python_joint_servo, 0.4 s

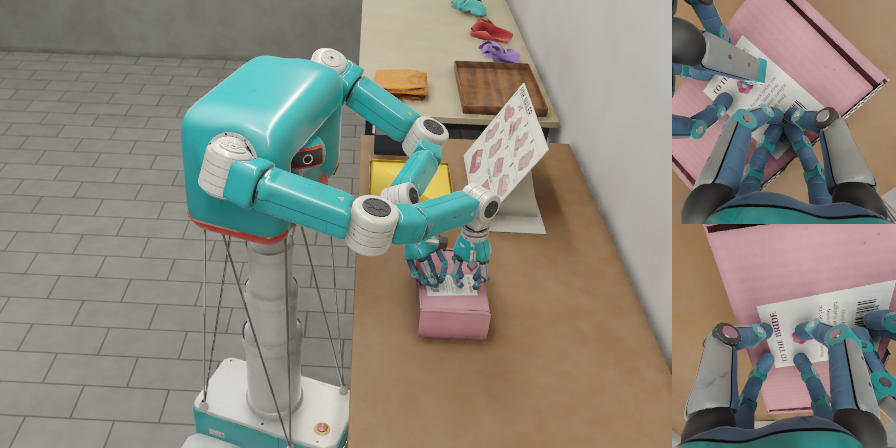R joints 79 17 -74 61 81 -82 -86, 525 -32 93, 1 1 -100, -83 56 -1, 34, tips 0 -24 123, 23 0 123, 0 23 123, -23 0 123. L joints 69 9 -73 90 38 -88 -163, 454 -64 93, 48 -7 -87, 21 -96 20, 9, tips 0 11 123, 10 0 123, 0 -11 123, -10 0 123. Torso joints 471. Base. Camera 700 -1428 1174, -28 78 -56, 93 36 2
right.servo_j([1.387, 0.294, -1.299, 1.068, 1.407, -1.437, -1.509])
right.gripper.move(0.034)
right.move_thumb(0.000, -0.024, 0.123)
right.move_index(0.023, 0.000, 0.123)
right.move_middle(0.000, 0.023, 0.123)
right.move_ring(-0.023, 0.000, 0.123)
left.servo_j([1.211, 0.162, -1.275, 1.573, 0.663, -1.529, -2.849])
left.gripper.move(0.009)
left.move_thumb(0.000, 0.011, 0.123)
left.move_index(0.010, 0.000, 0.123)
left.move_middle(0.000, -0.011, 0.123)
left.move_ring(-0.010, 0.000, 0.123)
torso.move(0.471)
base.move(0.000, 0.000, 0.000)

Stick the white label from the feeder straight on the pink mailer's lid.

right.servo_j([1.385, 0.293, -1.300, 1.065, 1.409, -1.438, -1.512])
right.gripper.move(0.035)
right.move_thumb(0.000, -0.025, 0.124)
right.move_index(0.024, 0.000, 0.123)
left.servo_j([1.253, 0.193, -1.329, 1.595, 0.711, -1.494, -2.801])
left.move_index(0.011, 0.000, 0.123)
left.move_middle(0.000, -0.011, 0.122)
left.move_ring(-0.012, 0.000, 0.124)
